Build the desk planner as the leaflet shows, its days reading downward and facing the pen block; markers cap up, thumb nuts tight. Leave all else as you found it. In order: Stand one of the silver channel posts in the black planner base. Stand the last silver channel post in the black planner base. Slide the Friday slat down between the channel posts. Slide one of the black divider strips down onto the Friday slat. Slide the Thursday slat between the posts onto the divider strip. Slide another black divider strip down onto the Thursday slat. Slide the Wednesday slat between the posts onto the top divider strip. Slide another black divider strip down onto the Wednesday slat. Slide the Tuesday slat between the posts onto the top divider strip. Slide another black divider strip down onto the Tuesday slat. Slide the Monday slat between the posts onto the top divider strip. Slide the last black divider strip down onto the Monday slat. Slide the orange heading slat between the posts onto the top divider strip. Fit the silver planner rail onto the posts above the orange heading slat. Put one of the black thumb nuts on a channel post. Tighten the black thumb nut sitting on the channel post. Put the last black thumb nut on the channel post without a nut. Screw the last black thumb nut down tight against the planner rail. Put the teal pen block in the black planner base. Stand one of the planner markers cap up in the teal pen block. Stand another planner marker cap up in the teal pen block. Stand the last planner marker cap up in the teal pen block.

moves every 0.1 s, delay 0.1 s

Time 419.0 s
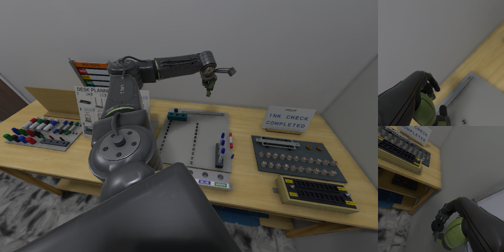C547 R665622197499600499553501585022t514527624i524565626m506564625r490543556l478541551e593562135 L528604408499600500468499405019t517477606i517429608m506456574r490460566l478461560e449552354 E558547

L493551529501491500500
L494551529501491500500
L494549528501491500500e528512505
L494544525500492499500
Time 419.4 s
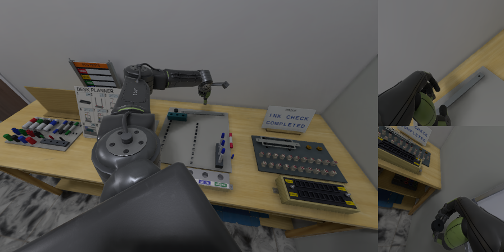C547 R665622197499600499553502585022t514527624i524565626m506564625r490543556l478541551e593562135 L526627421499600500481500402019t517477606i517429608m506456574r490460566l478461560e457557356 E558547

L496537523501493499500
L496528516501494500500
L498517510501496500500
L499508505
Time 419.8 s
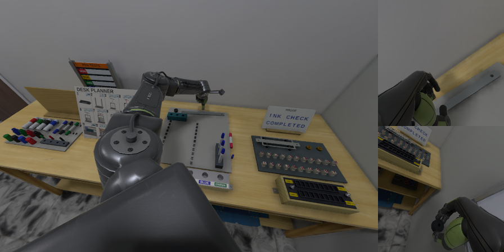C547 R665622197499600499553502585022t514527624i524565626m506564625r490543556l478541551e593562135 L524642430500600500491500400019t517477606i517429608m506456574r490460566l478461560e468564357 E558547

hold
hold
Rt503514497m499496499
L499500499
L500508500
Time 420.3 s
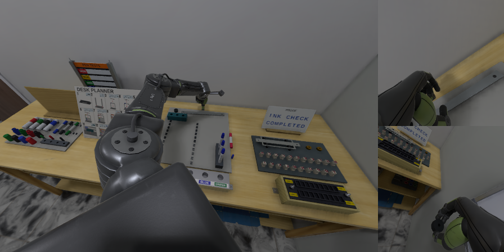C547 R665622197499600499553502585022t514527624i524565626m506564625r490543556l478541551e593562135 L524644431500600500491500400019t517477606i517429608m506456574r490460566l478461560e470565357 E558547

L500517500
L501525499
L501529500
L500527500
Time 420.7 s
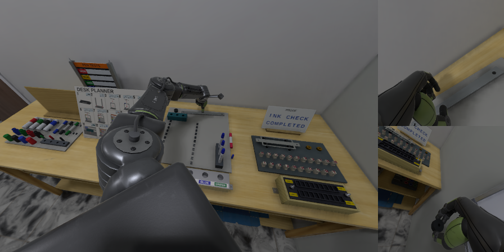C547 R665622197499600499553502585022t515527624i524565626m505564625r490543556l478541551e593562135 L524651431500600500491500400019t517477606i517429608m506456574r490460566l478461560e474569357 E558547

L499520499
L499514499
Rt501514496i499491497 L499509499
L499504499
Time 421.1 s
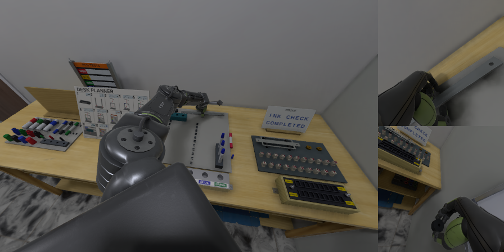C547 R665622197499600499553502585022t515527624i524565626m505564625r490543556l478541551e593562135 L525661431500600500491500400019t517477606i517429608m506456574r490460566l478461560e479576355 E558547

hold
hold
L499503499499500500500
hold
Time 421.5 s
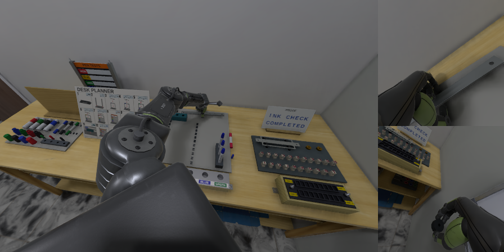C547 R665622197499600499553501585022t514528624i524565626m505564625r490543556l478541551e593562136 L525661432500600501492501400019t516477606i517429607m506456574r490460566l478461560e480576355 E558547

hold
L499501498t501495500i500504501
L499499498
hold
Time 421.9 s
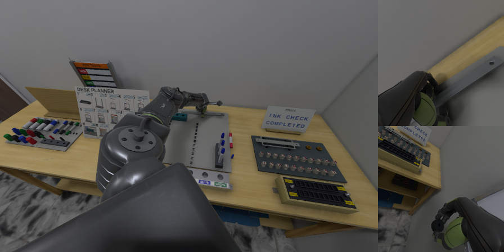C547 R665622197499600499553501585022t514528624i524565626m505564625r490543556l478541551e593562136 L525661432500600500492500400018t517476606i517430607m506456574r490460566l478461560e480576355 E558547

Lt500498500i500505500
hold
Lt500498500i500505500
Lt500498500i500505500
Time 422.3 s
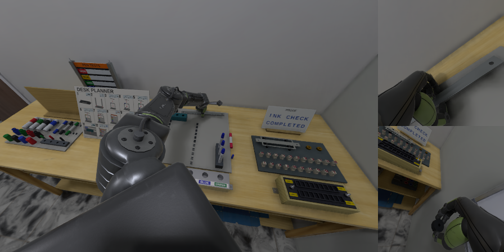C547 R665622197499600499553501585022t514528624i524565626m505564625r490543556l478541551e593562135 L525661431500600500492500400011t517472606i517435607m506456574r490460566l478461560e479576355 E558547

Lt500497500i500502500
Lt500500499
Lt501497498i501504498m500500498r500500498l501500498
Lt501494497i501507497m500500497r500500497
Lm500500497r500500497l501500497
Lt500492497i501509497m500500497r500500497
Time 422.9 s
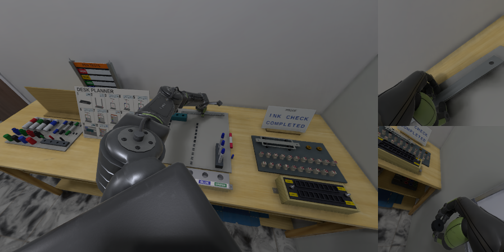C547 R665622197499600499553502585022t514528624i524565626m505564625r490543556l478541551e593562135 L525661431500600500492500400008t518470606i518437607m506456572r490460565l479461558e479576355 E558547

Lm500500497r500500497l501500497
L499499499m500500497r500500497
L499495499m500500497r500500497l500500498
L499488499i502509496m500500497r500500497l500500498
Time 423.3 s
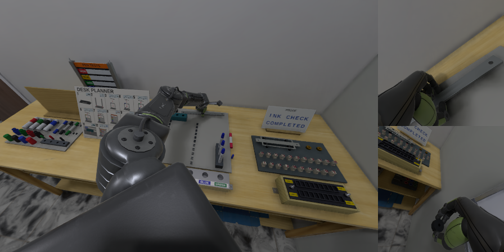C547 R665622197499600499553501585022t514528624i524565626m505564625r490543556l478541551e593562135 L525661431500600500492500400008t518470606i518437608m506456569r490460561l479461555e479576355 E558547

L499478500e492484505
L499469500m500500497r500499498l500499498
L500460497
L502452495
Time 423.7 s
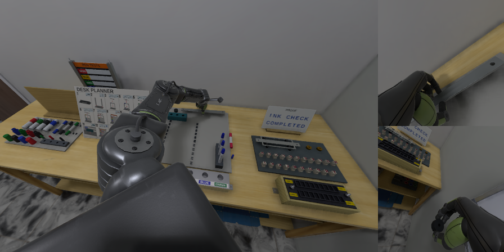C547 R665622197499600499553502585022t514528624i524565626m505564625r490543556l478541551e593562135 L524653431500600500492500400008t517470606i518437608m506456565r490460558l479461553e475570356 E558547

L504447491m500499498r499499499l500499499
L505444487500501500500
L506443485
L506442485500501500500t501493497r500498499l500499499
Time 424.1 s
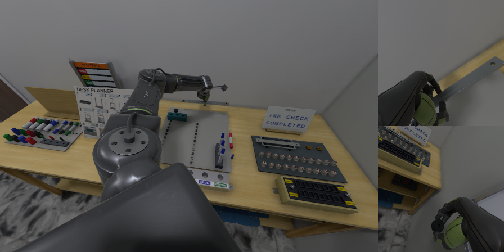C547 R665622197499600499553502585022t514528624i524565626m505564625r490543556l478541551e593562135 L526632428500600500491500400008t517470606i518437608m506455563r490459557l478459552e465560357 E558547

L506442485499502500500e489481500
L506442485499502500500
L506442486
L506443486500501500500
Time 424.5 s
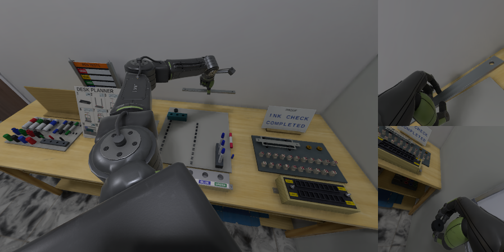C547 R665622197499600499553502585022t514528624i524565626m505564625r490543556l478541551e593562135 L529606421500600500489500401008t518470606i518437608m506455562r490457556l478458551e459552357 E558547

L506448487
L505455488499501500500
L503466491
L502477494500501500500
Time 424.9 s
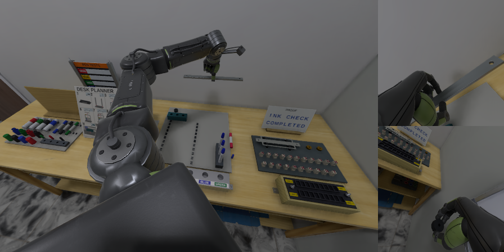C547 R665622197499600499553502585022t514528624i524565626m505564625r490543556l478541551e593562135 L531584416500600500488500401008t518470607i518437608m506455562r490457556l478458551e459548357 E558547

L501488497
hold
hold
L499499499
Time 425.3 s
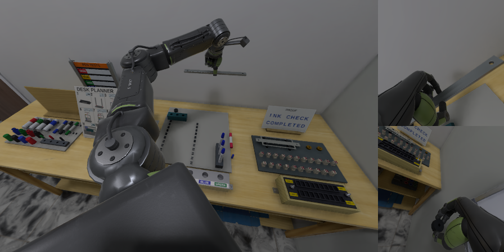C547 R665622197499600499553502585022t514528624i524565626m505564625r490543556l478541551e593562135 L532578415500600500487500401008t518470607i518437608m506455562r490457556l478458551e460546357 E558547

hold
B498502500
B494506500
Rm501495498 B489511500
B485515500
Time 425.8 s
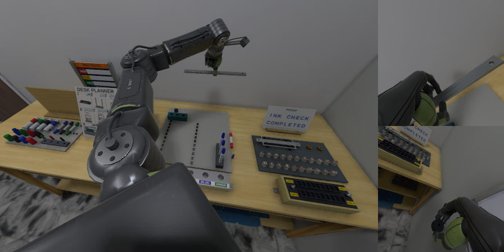C547 R665622197499600499553502585022t514528624i524565626m505564625r490543556l478541551e592562135 L532579415500600500487500401008t518470607i518437608m506455562r490457556l478458551e459546357 E558547

B481519500
B477523501
B473527501
B469530501
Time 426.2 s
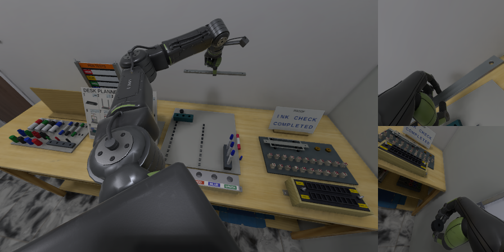C547 R665622197499600499553501585022t514527624i524565625m506564625r490543556l478541551e592562135 L531578414500600500487500401008t518470607i518437608m506455562r490457556l478458551e459546357 E558547

B465533500
B463536500
B460540501
B457542501
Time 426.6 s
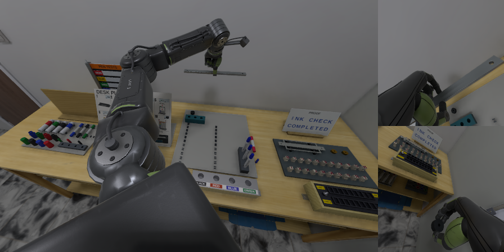C547 R665622197499600499553501585022t514527624i524565625m506564625r490543556l478541551e592562135 L532578414500600500487500401008t518470607i518437608m506455562r490457556l478458551e459546357 E558547

B454545501
B453546501
B451548501
B450549501
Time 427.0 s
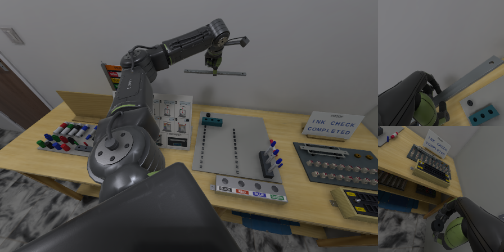C547 R665622197499600499553502585022t514527624i524565625m506564625r490543556l478541551e592562135 L532578414500600500487500401008t518470607i518437608m506455562r490457556l478458551e460546357 E558547

B449550501
B449551501
B448551501
B448551501
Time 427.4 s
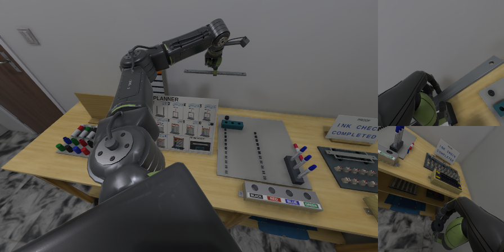C547 R665622197499600499553501585022t514527624i524565625m506564625r490543556l478541551e593562135 L532578415500600500487500401008t518470607i518437608m506455562r490457556l478458551e460546357 E558547

B448551501
B450550501
B451548501
B453546501
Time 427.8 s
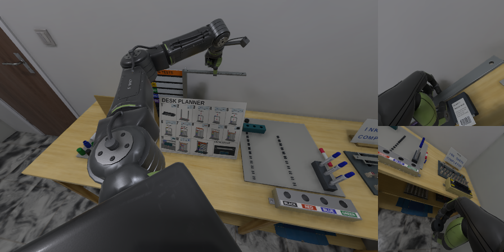C547 R665621197499600499553501585022t514527624i524565625m506564625r490543556l478541551e593562135 L532579415500600500487500401008t518470607i518437608m506455562r490457556l478458551e460546357 E558547

B454545501
B457543501
B459540500
B462537500
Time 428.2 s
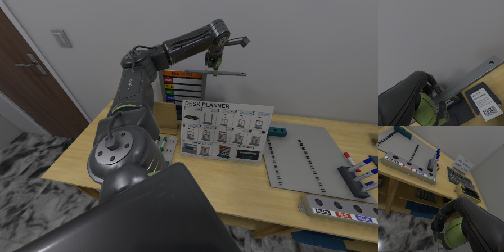C547 R666622197499600499553502585022t514527624i524565625m506564625r490543556l478541551e593562135 L532579415500600500487500401008t518470607i518437608m506455562r490457556l478458551e461546357 E558547

B465534501
B469531501
Rt503514497i498491498 B473527500
B476523500
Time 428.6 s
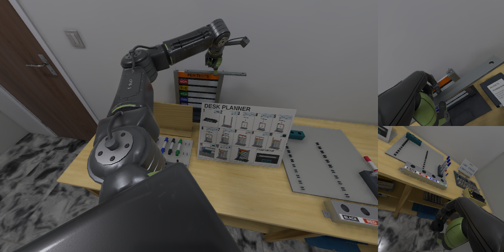C547 R666621197500600499553501585022t514527624i524565625m506564625r490543556l478541551e594562135 L532579415501600500487500401008t518470607i518437608m506455562r490457556l478458551e461546357 E558547

B480519501
B485515501
Li501510494 B489511500
B493507500
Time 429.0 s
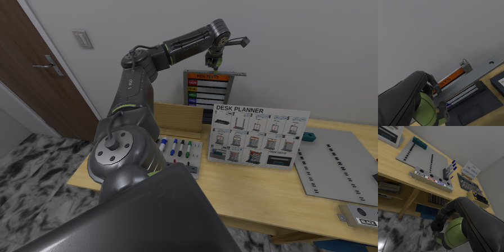C547 R666621197500600499553501585022t515527624i524565626m506564625r490543556l478541551e594562135 L533579415501600500487500401008t518470607i518437608m506455562r490457556l478458551e461546357 E558547

hold
hold
hold
L499498507
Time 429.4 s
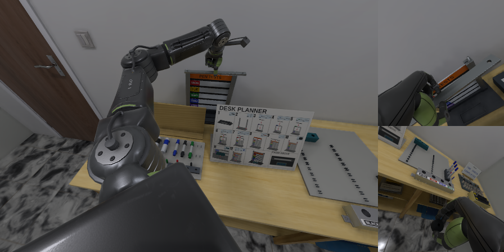C547 R666621197499600499553502585022t515527624i524565626m506564625r490543556l478541551e593562135 L533579415500600500487500401009t518470607i518437608m506455562r490457556l478458551e461546357 E558547

L496499517
L495500528
L496501534
L497500531
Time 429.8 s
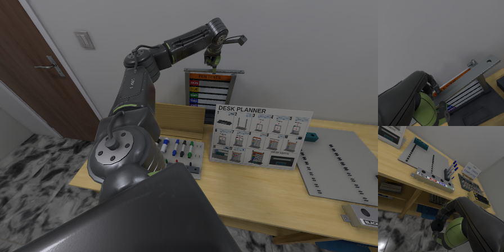C547 R665622197499600499553501585022t515527624i524565626m506564625r490543556l478541551e593562135 L531579422500600500487500401009t518470607i518437608m506455562r490457556l478458551e463546358 E558547

L498500522
L499499511501500501500
hold
Rt501514496
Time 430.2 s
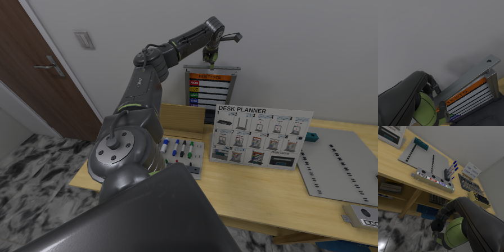C547 R665622197499600499553502585022t515527624i524565626m506564625r490543556l478541551e593562135 L530580432500600500487500401009t518470607i518437608m506455562r490457556l478458551e470546358 E558547

hold
L499498499
hold
L499499501499501499500
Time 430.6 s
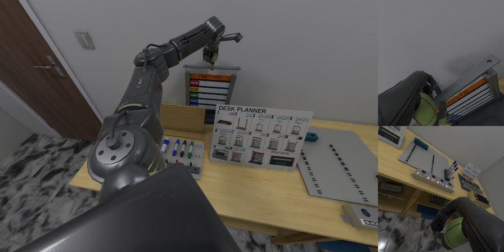C547 R665622197499600499553501585022t515527624i524565626m506564625r490543556l478541551e593562135 L531579432499600500487500401009t518470607i518437608m506455562r490457556l478458551e470546358 E558547

L498501504497504499500
L498504505497505499500
L498506503
L499504500500501500500
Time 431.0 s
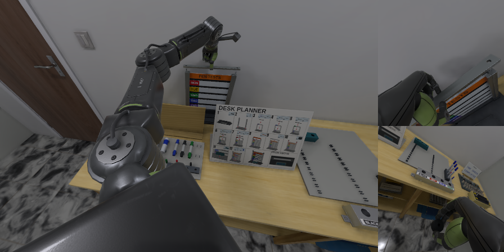C547 R665622197499600499553502585022t515527624i524565626m506564625r490543556l478541551e593562135 L530581434500600497483497402009t518470607i518437608m506455562r490457556l478458551e471546358 E558547

L499501499
Lt499493497
hold
hold
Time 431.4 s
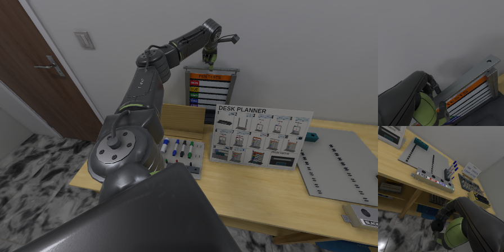C547 R665622197499600499553502585022t515527624i524565626m506564625r490543556l478541551e593562135 L530582434500600497482497402009t518470607i518437608m506455562r490457556l478458551e471547358 E558547

hold
hold
L498498498
hold
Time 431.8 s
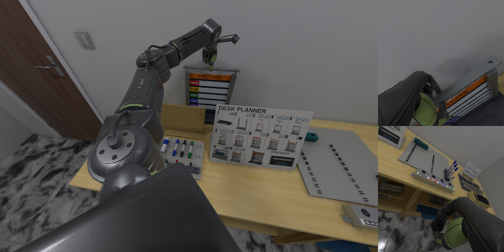C547 R665622197499600499553502585022t515527624i524565626m506564625r490543556l478541551e593562135 L530582434500600497482497402009t518470607i518437608m506455562r490457556l478458551e471547358 E558547

hold
hold
L500498500500499500500
L500498500499498499500
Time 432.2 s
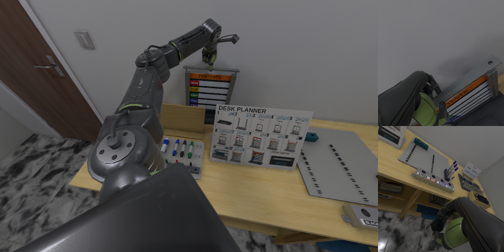C547 R665622197499600499553502585022t515527624i524565626m506564625r490543556l478541551e593562135 L530582434500600497482497402009t518470607i518437608m506455562r490457556l478458551e471547358 E558547

L500498499
hold
hold
hold
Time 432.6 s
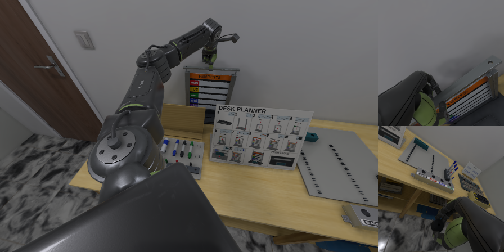C547 R665622197499600499553502585022t515527624i524565626m506564625r490543556l478541551e593562135 L530582434501600496483496401009t518470607i518437608m506455562r490457556l478458551e471547358 E558547

L499499499501500501500
L499500498
L499501498501500501500
L499501499
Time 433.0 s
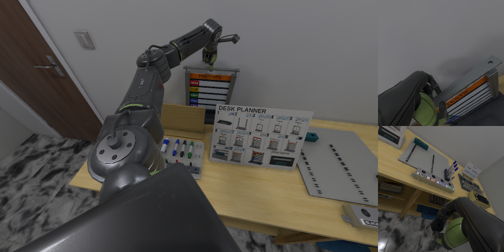C547 R665622197499600499553502585022t515527624i524565626m506564625r490543556l478541551e593562135 L530582434500600497483497401009t518470607i518437608m506455562r490457556l478458551e471547358 E558547

L499501499
L499501499
L499502499
L499502499
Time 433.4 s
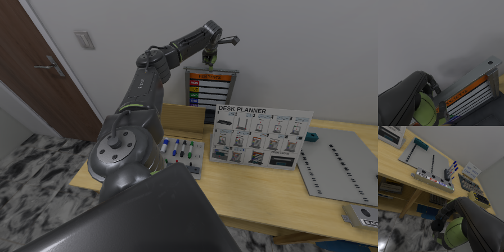C547 R665622197499600499553502585022t515527624i524565626m506564625r490543556l478541551e593562135 L530584434500600497483497401009t518470607i518437608m506455562r490457556l478458551e471547358 E558547

Rt500514496
hold
hold
L500502499
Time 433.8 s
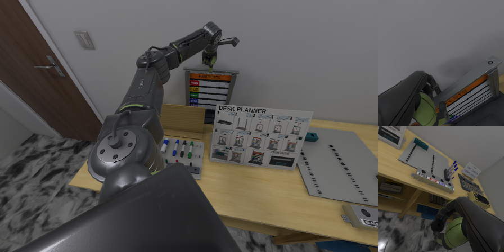C547 R665622197499600499553502585022t514527624i524565626m506564625r490543556l478541551e593562135 L530585434500600497483497401009t518470607i518437608m506455562r490457556l478458551e471548358 E558547

L500505499
L500507498
L499506499
hold
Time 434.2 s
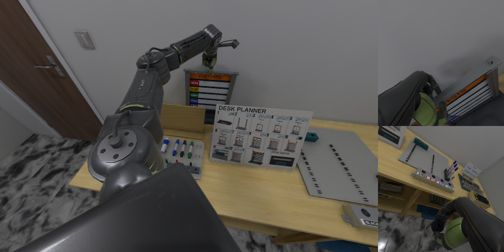C547 R665622197499600499553502585022t513527624i524565626m506564625r490543556l478541551e593562135 L531587434500600497483497401009t518470607i518437608m506455562r490457556l478458551e471548358 E558547

Rt503514497 L498500499499499500500
hold
hold
R501492496500501500500 Lt499494498i502507497
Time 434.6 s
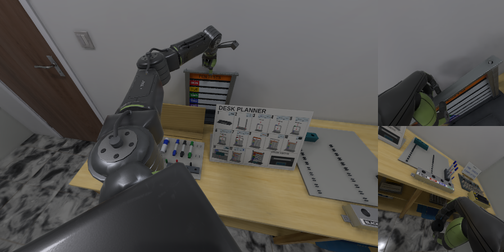C547 R665622197499600499553501585022t514527624i524565626m506564625r490543556l478541551e593562135 L530588434500600497484497401009t518470607i518437607m506455562r490457556l478458551e471549358 E558547

R503484492500503500500 Lt500498499i501503499
R505474486501505500500 L499500499t500501500i500499500
R507466482501507500500t502513496 Lt500504500i499497500
R508458477500508500500 L499500499t500506501i499495500
